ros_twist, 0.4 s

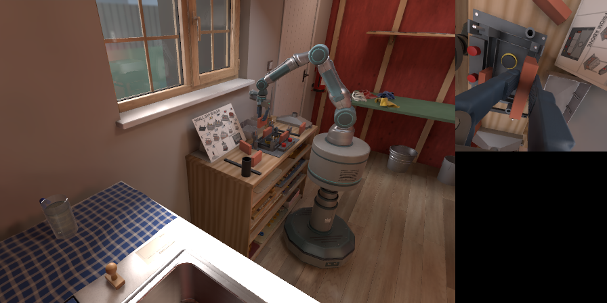R 276 479 191, 1 0 -100, 65 76 1, 21. Base. Camera -1339 846 822, 87 -7 -48, -8 -100 1

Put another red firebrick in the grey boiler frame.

twist: {linear: {x: -0.007, y: 0.015, z: -0.093}, angular: {x: 0.00, y: 0.00, z: -0.01}}
gripper: {position: 0.000}
cmd_vel: {linear: {x: 0.000, y: 0.000}, angular: {z: 0.000}}
